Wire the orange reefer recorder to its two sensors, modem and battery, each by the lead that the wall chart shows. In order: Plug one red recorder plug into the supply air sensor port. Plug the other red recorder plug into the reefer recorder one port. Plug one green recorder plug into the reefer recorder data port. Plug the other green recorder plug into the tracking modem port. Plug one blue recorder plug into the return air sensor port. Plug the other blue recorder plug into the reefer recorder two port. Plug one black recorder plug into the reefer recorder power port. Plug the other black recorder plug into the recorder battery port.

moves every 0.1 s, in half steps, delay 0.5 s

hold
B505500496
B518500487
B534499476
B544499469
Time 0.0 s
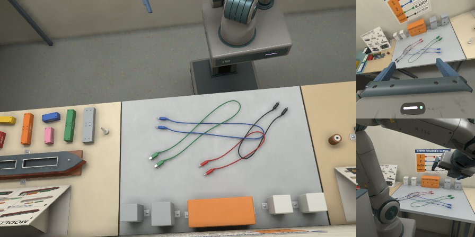C569 R469693424528555421406532488110e538641475

B543499470
B532499478
B516500489
hold
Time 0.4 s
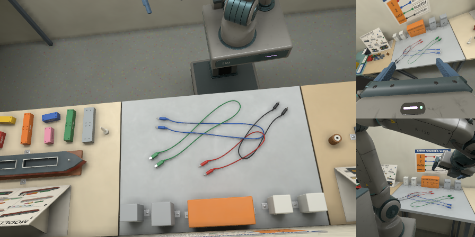C569 R469693422526554420406532490110e539641472

hold
hold
hold
hold
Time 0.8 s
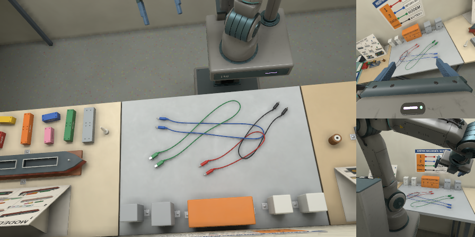C569 R467693410520555419405532498110e541641455

hold
R498500499
R495500489
R487502473502504501500
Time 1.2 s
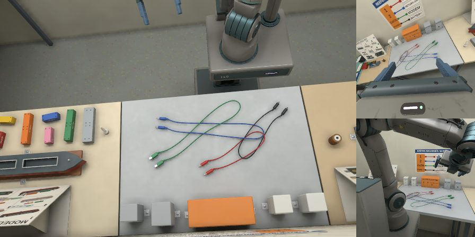C569 R467693410520555419405532498110e541641454

R475506453503506502500
R466508431502510504500
R459510409502512504500
R456512390503514502500
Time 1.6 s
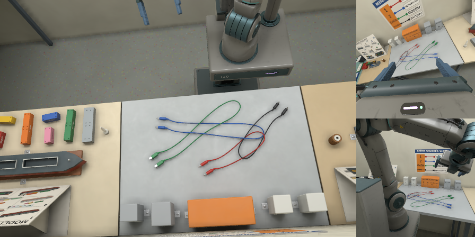C569 R467693410520555419405532498110e541641454

R456518370503518502500
R457524354503522502500
R464530341502524501500
R476540330501528498500
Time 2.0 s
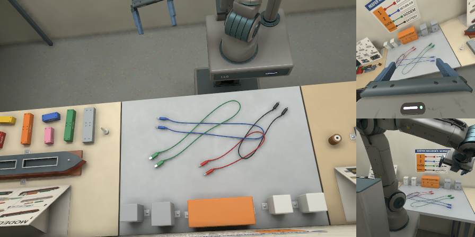C569 R461694398515556419405530503110e538640450

R488552324501530496500
R504562326500534493500
R521574333501536491500
R539586346504538488500
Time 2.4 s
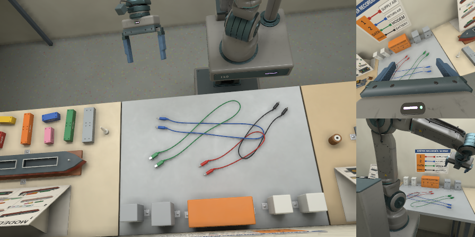C569 R453698371504559419406529516110e533639440

R555598362507538487500e493516417
R570608383509540487500e495520418
R581616408512540487500e501522420
R593616432516536492500e509524423
